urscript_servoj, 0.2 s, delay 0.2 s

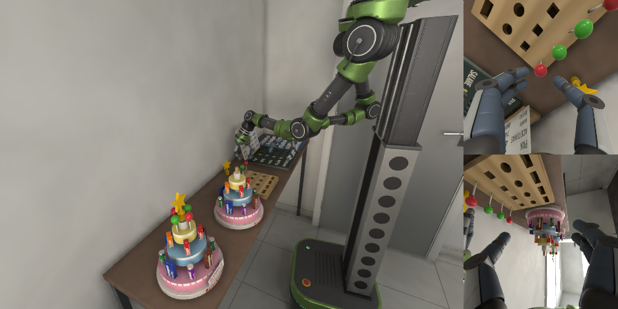R joints -35 -34 124 144 34 98, 364 -18 1014, 39 64 -67, -89 44 -9, 100, tips 0 -59 146, 12 58 147, -12 58 147. L joints -34 26 66 -32 -78 -114, 571 -52 952, -9 -2 -100, 87 49 -9, 38, tips 0 28 146, 12 -27 146, -12 -27 147. Torso joints 785. Base. Camera 230 1056 1514, 32 -85 -42, -94 -34 -5
servoj([-0.6086, -0.5977, 2.1628, 2.5054, 0.5857, 1.7037]) # right
rq_move(53) # right
set_thumb([0.000, -0.059, 0.146]) # right
set_index([0.012, 0.058, 0.147]) # right
set_middle([-0.012, 0.058, 0.147]) # right
servoj([-0.5940, 0.4523, 1.1545, -0.5643, -1.3608, -1.9964]) # left
rq_move(178) # left
set_thumb([0.000, 0.028, 0.146]) # left
set_index([0.012, -0.027, 0.146]) # left
set_middle([-0.012, -0.027, 0.147]) # left
set_torso([0.785])
set_base([0.000, 0.000, 0.0000])

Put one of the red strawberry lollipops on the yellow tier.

servoj([-0.5982, -0.6049, 2.0874, 2.4814, 0.4743, 1.8908]) # right
set_thumb([0.000, -0.060, 0.146]) # right
set_index([0.012, -0.026, 0.146]) # left
set_middle([-0.012, -0.028, 0.147]) # left
set_base([0.000, 0.000, -0.0001])
